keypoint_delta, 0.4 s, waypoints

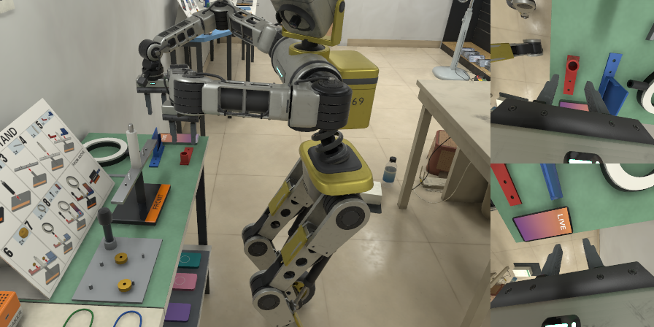R -296 575 1295, 0 100 0, -100 0 -1, 40. L -185 601 1132, 0 100 -1, -99 0 12, 50. Base. Camera 1472, 1 52 86, 100 -1 0

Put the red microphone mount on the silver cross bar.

R500500500500500500500500499 L504510508498499496499500509 B500500500
